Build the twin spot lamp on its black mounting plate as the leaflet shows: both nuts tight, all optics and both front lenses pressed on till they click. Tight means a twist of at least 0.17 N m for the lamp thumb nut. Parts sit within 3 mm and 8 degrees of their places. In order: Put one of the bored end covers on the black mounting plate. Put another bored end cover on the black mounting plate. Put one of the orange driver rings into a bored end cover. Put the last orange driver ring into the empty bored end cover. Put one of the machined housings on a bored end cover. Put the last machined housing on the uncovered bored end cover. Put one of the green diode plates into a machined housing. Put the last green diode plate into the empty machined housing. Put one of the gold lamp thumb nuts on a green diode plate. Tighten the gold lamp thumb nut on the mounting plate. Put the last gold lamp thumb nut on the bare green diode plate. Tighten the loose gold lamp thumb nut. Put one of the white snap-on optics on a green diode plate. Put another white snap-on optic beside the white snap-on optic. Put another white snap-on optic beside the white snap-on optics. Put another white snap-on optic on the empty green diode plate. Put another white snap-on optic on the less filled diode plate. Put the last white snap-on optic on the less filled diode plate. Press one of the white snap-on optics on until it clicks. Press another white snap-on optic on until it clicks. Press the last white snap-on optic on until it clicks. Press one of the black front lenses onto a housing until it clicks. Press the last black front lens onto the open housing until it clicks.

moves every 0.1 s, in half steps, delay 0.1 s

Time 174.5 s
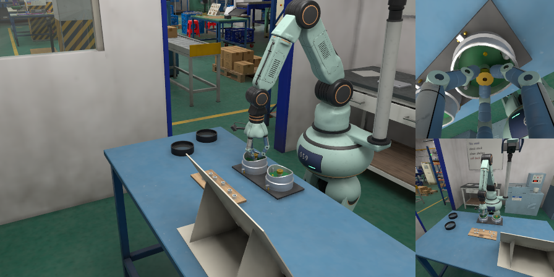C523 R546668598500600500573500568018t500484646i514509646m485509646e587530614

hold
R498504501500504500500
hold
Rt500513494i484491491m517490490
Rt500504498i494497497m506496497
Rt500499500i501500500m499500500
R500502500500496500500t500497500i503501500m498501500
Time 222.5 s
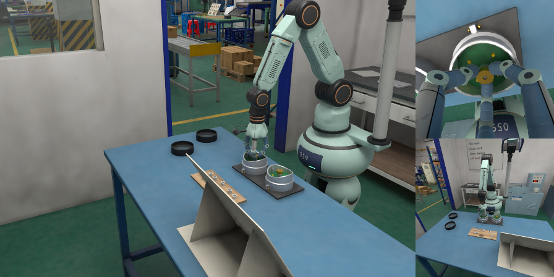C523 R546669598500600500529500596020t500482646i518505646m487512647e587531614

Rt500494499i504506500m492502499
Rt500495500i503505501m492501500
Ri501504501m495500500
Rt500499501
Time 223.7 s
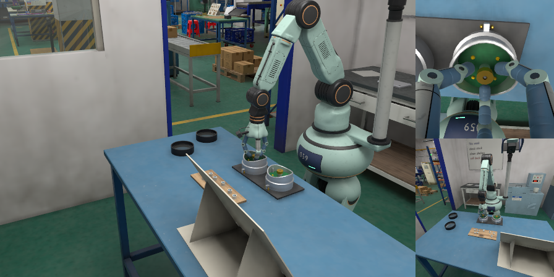C523 R546669598500600500485500599034t500475647i521512647m478513646e587530614

hold
hold
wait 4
R500502500
hold
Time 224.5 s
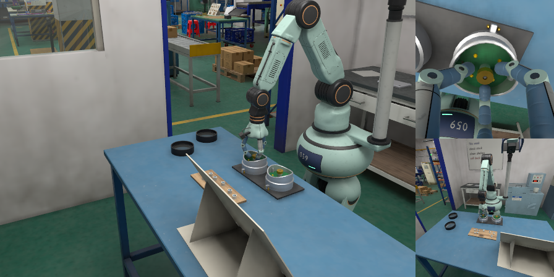C523 R546669598500600500475500597034t500475647i521512647m478513646e587530614

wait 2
Rt500505500i496498500m504498500
hold
Rt500506500i495497500m504497500
Rt500506500i495497500m504497500
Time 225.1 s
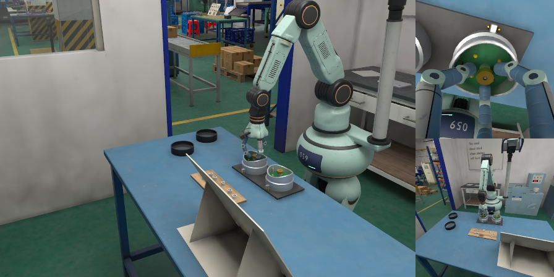C523 R546669598500600500475500597028t500478647i519511647m481512647e587531614

Rt500505500i495497500m504497500
Rt500500499i499500500m504498500
Rt500507497i492496496m506496497
R500500500t500518491i479488487m520489488
Rt500527485i468481476m530483477
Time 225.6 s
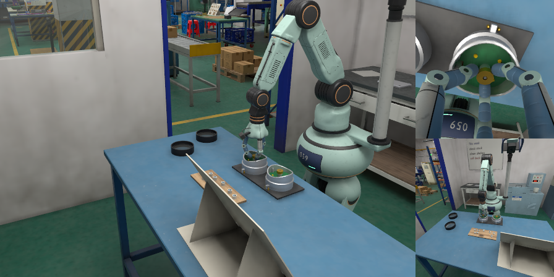C523 R546669598500600500475500597021t500482647i516510647m484509647e587531614

Rt500522488i474484482m525486483
R500498500500504500500
R498498501500516500500t500523487i470484479m527486481
R498498501500524500500t500520489i473486482m524487484
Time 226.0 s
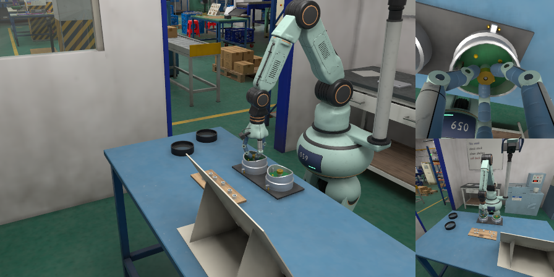C523 R546669598500600500478500598018t500484646i516508646m485508646e587531614

R500498500500526500500t500521488i471486481m526486483
R501498502500522500500t500524486i468485477m528483479
hold
Rm528481478
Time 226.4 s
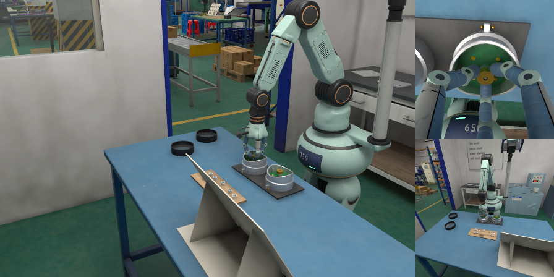C523 R546669598500600500495500600018t500484646i517507646m486510646e587531614

Rt500527483i464484473m530480475
Ri464484472m531479474
R500498500500506500500
R500498500500516500500
R500498500500524500500
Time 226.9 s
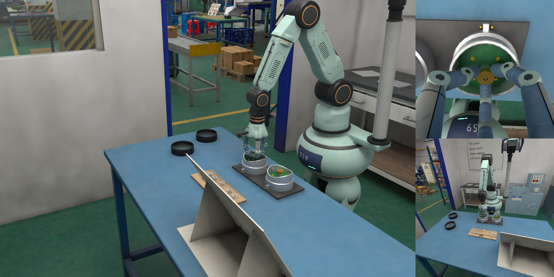C523 R546669598500600500500500600017t500484646i516508646m487510646e587531614

R500498500500528500500
R498498501500522500500i463485472m529477475
hold
Ri461487472m527475475
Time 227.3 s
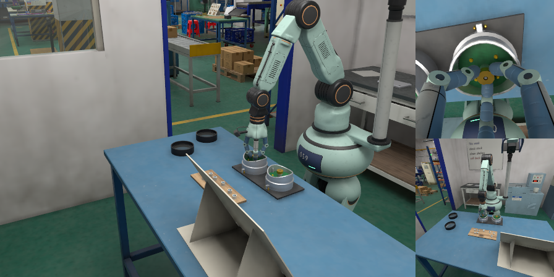C523 R547669598500600500514500599017t500484646i517506646m488511645e587531614

hold
hold
R500498500500512500500
R500498500500524500500t501527483i461488471m526474474
R498498501500528500500
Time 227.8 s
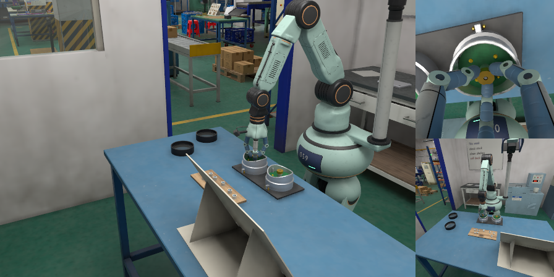C523 R546669598500600500520500598017t500484646i517505646m488512645e587531614

R498498501500526500500t501527483i460490471m525472474
R498498501500516500500
hold
Rt501527483i459493471m524469474
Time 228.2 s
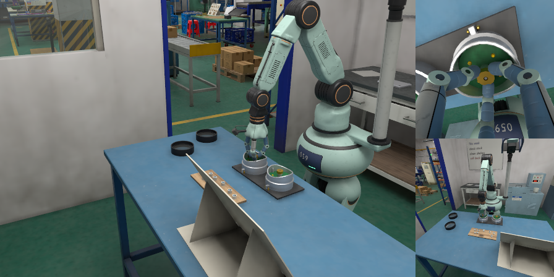C523 R546669598500600500533500594017t500484646i517504646m489513645e587531614

hold
Rt501521488i468492479m523475479
R504498500t500507496i490498495m509491495
Rt500499500i502500500m500501500
Rt500497500i503502500m498501500
Rt500495500i504503500m496502500
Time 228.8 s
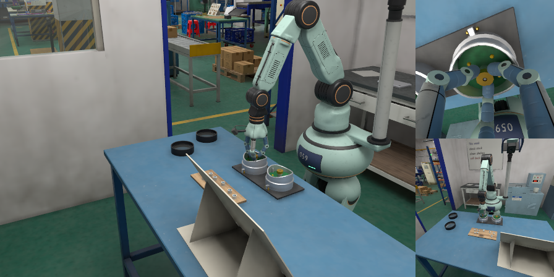C523 R546669598500600500534500594019t500483646i517504646m487514646e587531614

Rt500492500i505507500m491501500
Rt500493500i505508500m492499500
Ri503507501m494498501
Ri501503501
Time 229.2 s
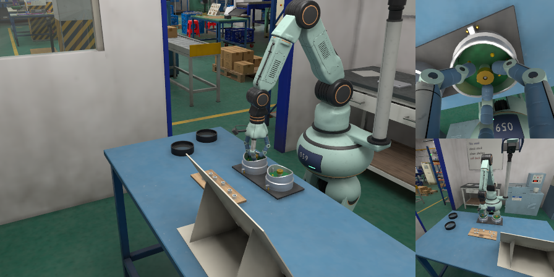C523 R546669598500600500534500594033t500475646i522509646m480515646e587531614

hold
R500498500i499500500m500499500
R500494500
R500488500
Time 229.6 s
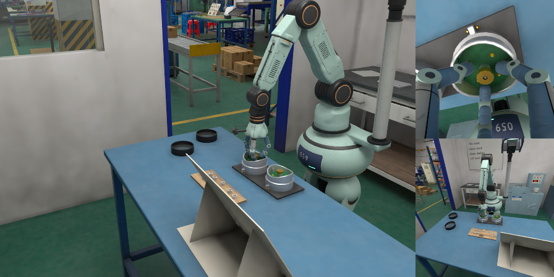C523 R546669598500600500534500594036t500474646i523513647m478513647e587530614

R500482500
R495478496
R478478476496498500500
R456482453492496502500
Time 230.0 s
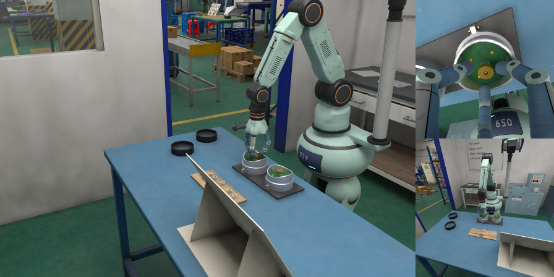C523 R545664597500600500534501594036t500474646i523513647m478513647e590529615

R438488434492494502500
R423490419492494502500
R418496413490494503500
R419502415489494504500
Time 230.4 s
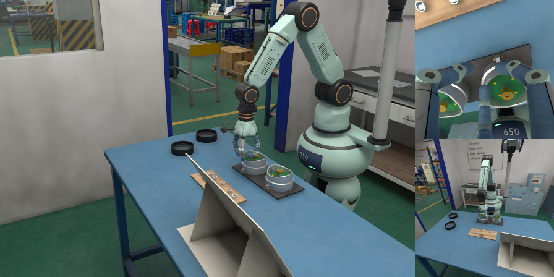C523 R531662582499600494530506595036t500474646i523513647m478513647e585532611

R428512423490494503500
R441522439490494503500
R462536460489496504500
R479542479489498506500
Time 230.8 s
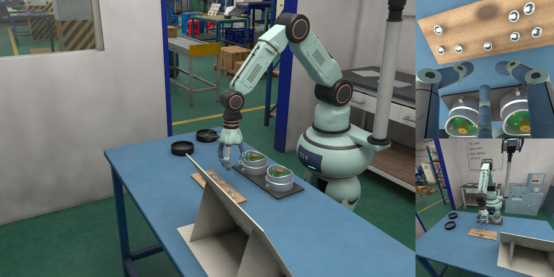C523 R516666565497599486525514596036t500474646i523513647m478513647e574544603

R492528493
hold
hold
hold
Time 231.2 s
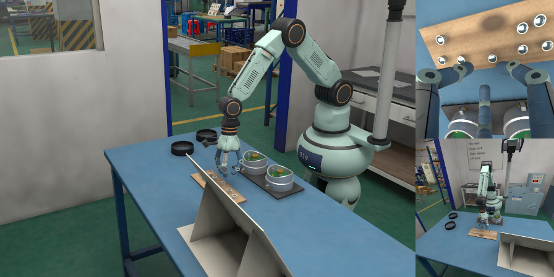C523 R515670564495599484524517595036t500474646i523513647m478513647e572545602

Rt500487500i497499500m503498500
Rt500474502
Rt500472502
Ri499499500
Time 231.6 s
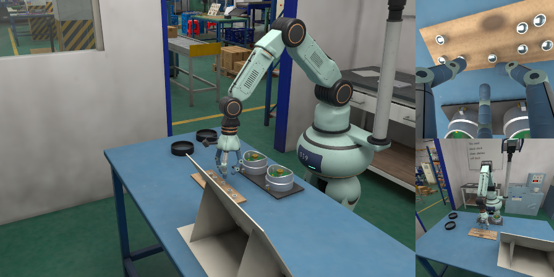C523 R515670564495599483524517595044t500457648i520512647m480512647e572545602

Rt500487501
Rt500490501
Rt500491501
Rt500491500
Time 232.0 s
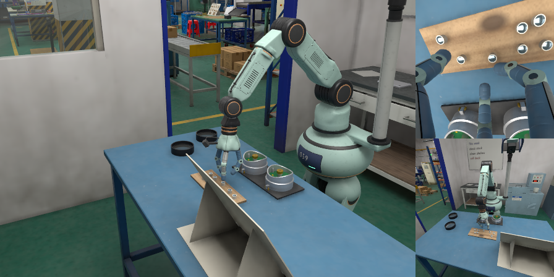C523 R515670564495599483524517595056t500437649i520511647m481511647e572545602

Rt500491500
Rt500491499
Rt500491499
Rt500491498
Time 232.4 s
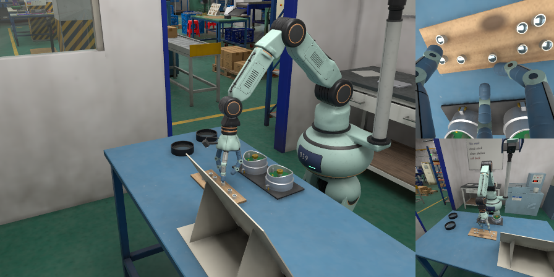C523 R515670564495599483524517595063t500426649i520511647m481511647e572545602

R498502501t500498500
R487516498t500498499
R478530494t500498499
R480540493
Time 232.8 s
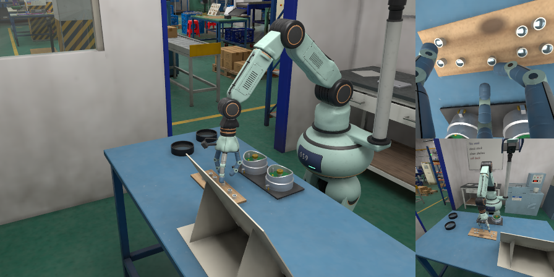C523 R514672564495599483524517595066t500422648i520511647m481511647e571547602

R485538494t500499500
R495532498
R500524500
Rt500499500
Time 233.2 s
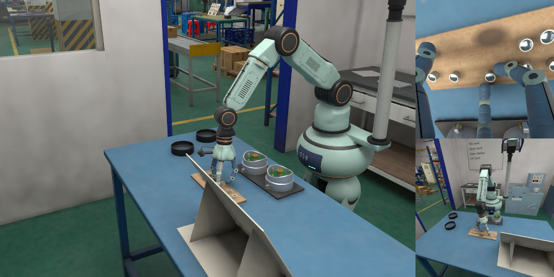C523 R511680563496599483524517595067t500420647i520511647m481511647e567553600

R500504500
Rt500498499
Rt500498499
Ri498499500m502499500
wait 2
Ri498499500m502499500
hold
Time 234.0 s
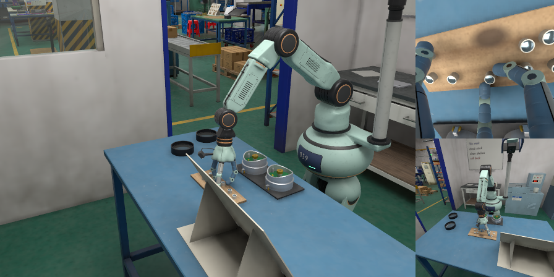C523 R511681563495598483524517595066t500418646i518510647m483510647e566554600

Ri498499500m502499500
hold
Ri498499500m502499500
hold
Ri498499500m502499500
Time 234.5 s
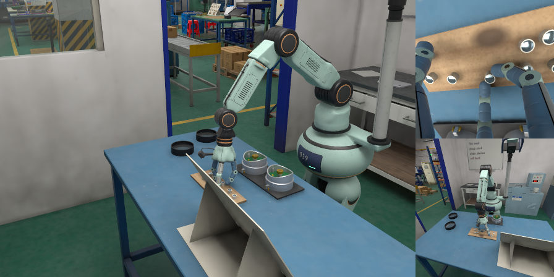C523 R511681563495598483524517595063t500418646i516509647m485509647e566554600

hold
Rm502499500
Ri498499500
Rt500501500i499500500
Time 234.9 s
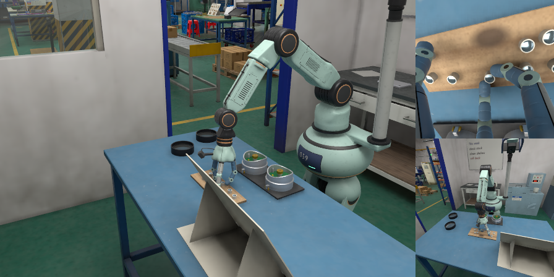C523 R511681563495598483524517595062t500418646i515509647m485508647e566554600

hold
hold
R500492500t500501501i498500500
R502482499t500502501
R504464500500498500500t500501501m502500500
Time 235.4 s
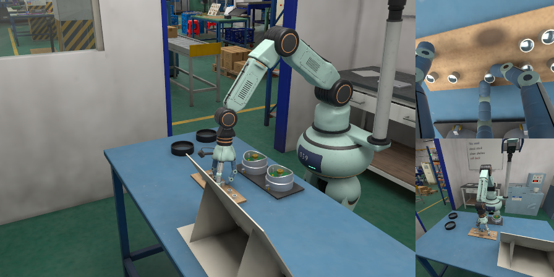C523 R511680563495598483524517595061t500419647i515509647m485508647e566553600

R511444499
R524426498499496498500
R541418496499496498500
R570436494500496500500
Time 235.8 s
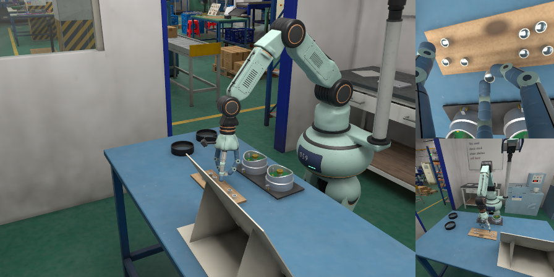C523 R516664563496598483522518596060t500420648i515509648m485508648e575542603

R595462491502496499500
R608484488502496499500
R610496487501496497500
R608502488499496498500
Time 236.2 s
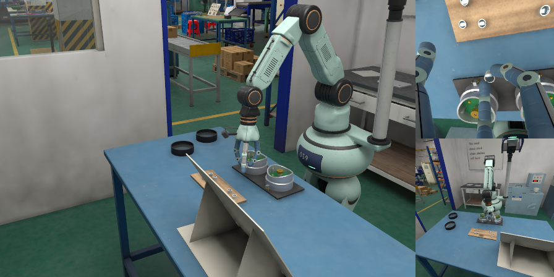C523 R536659561496598483520517597060t500420648i515509648m486508648e586534604

R606506489499496498500
R596508492502496499500
R581512494
R562512493499498498500
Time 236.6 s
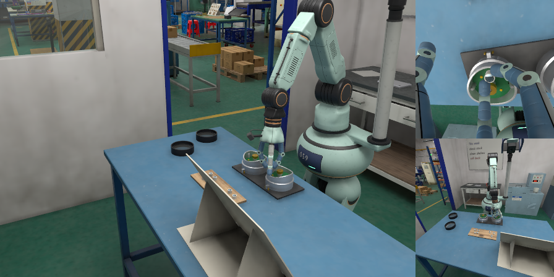C523 R557660558496599483517517597060t500420648i515509648m486508648e597529604

R545510495499498498500
R524504498
hold
hold
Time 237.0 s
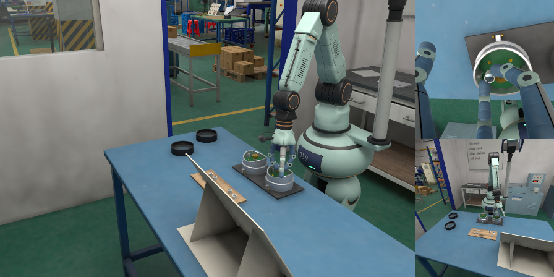C523 R566662557497598483516517597060t500420648i515509648m486508648e600527604

R499500498
hold
R497504495
R493506492500502500500
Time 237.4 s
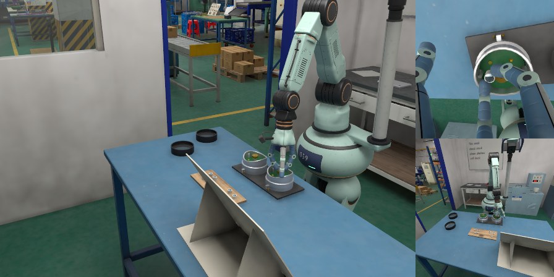C523 R565662557497598483516517597060t500420648i515509648m486508648e600528603

R493512492
R497518495500502500500
R499524498
R500526500
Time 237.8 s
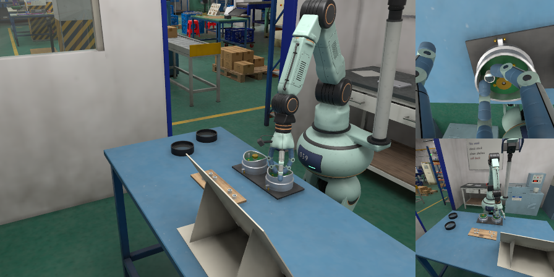C523 R565665556497598483518517597060t500420648i515509648m486508648e598529601

R501524502
R500518500
R500512500
R500508500
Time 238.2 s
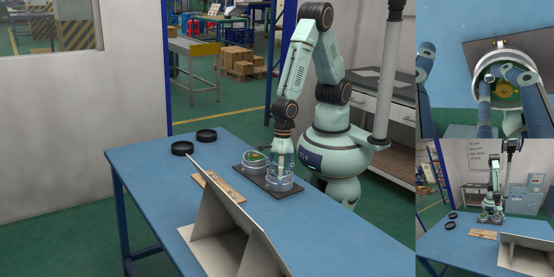C523 R565670556497598483518517597060t500420648i515509648m486508648e595532598

hold
Rt500497499i498499499
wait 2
Rt500498499i501501500m499501500
Rt500498499
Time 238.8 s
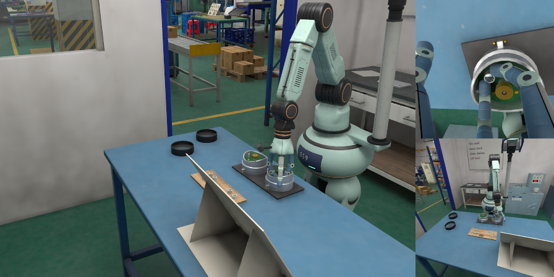C523 R565671556497598483518517597061t500417647i515508647m486508647e595532598

hold
Ri501502500
Rm499500500
hold
Ri502501500m498500500
Rm498499500
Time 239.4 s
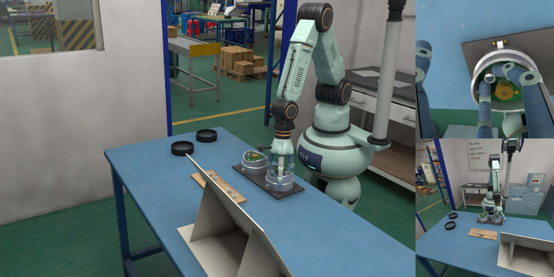C523 R565671556497598483518517597065t500416646i517511648m486509647e595532598

Ri501500500
hold
hold
R500490500t500499500m491504501
R500478500m487506501
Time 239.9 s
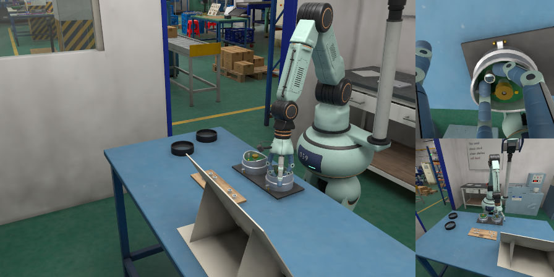C523 R565671556497598483518517597066t500415646i518511648m485509647e595532598

R500468500m488506501
R496466500500496500500m495503501
R467470498500476500500i501500500m503499500
R436478496500454500500m506498499
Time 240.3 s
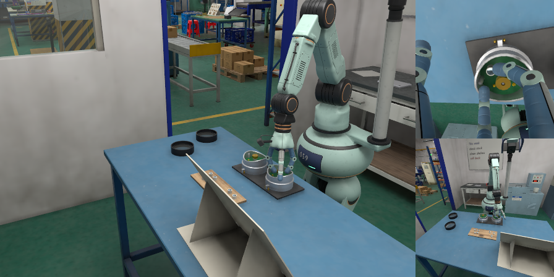C523 R564664556497598483514517597075t500414646i518511648m474514648e598529601

R417486495499440498500i501500499m506497499
R412492494499436498500
R409496493500436500500i501501499
R410498495501436502500
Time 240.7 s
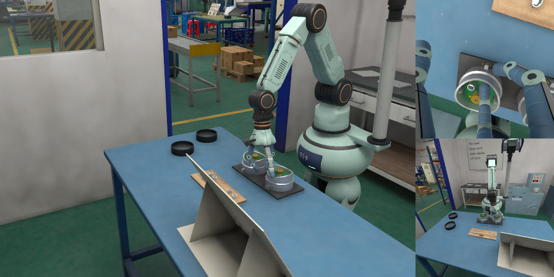C523 R546661555506598483471518594071t500415646i519511647m480512647e590533602

R409500496498434501500
R413504496498436501500
R422518495498438501500
R436534496498442501500
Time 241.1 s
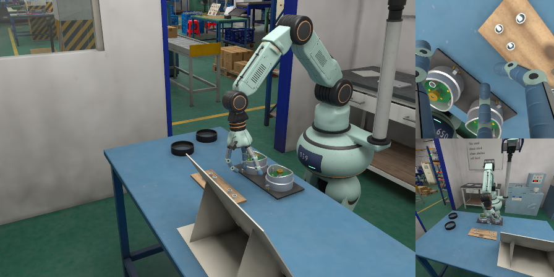C523 R527661554513598488430518569071t500415646i520512646m481511647e577543599

R458544498501454502500
R478542498499466503500
R493526499498480501500
hold
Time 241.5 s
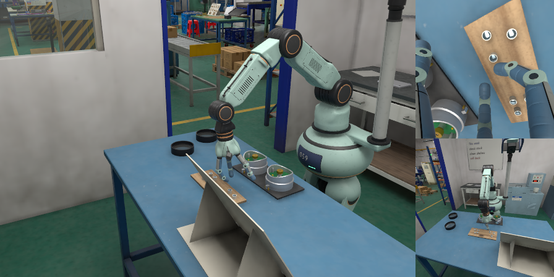C523 R519670554516598492412518544071t500415646i520512646m481511647e568554595

hold
hold
R500516488t500497498
R501532477
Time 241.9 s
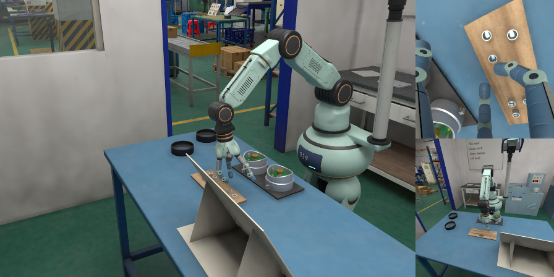C523 R519670554516598492411518543071t500414646i520512646m481511647e568555595

R502538478t500498499
R501536486t500501500
R502532495t500502501
R500524500t500501500
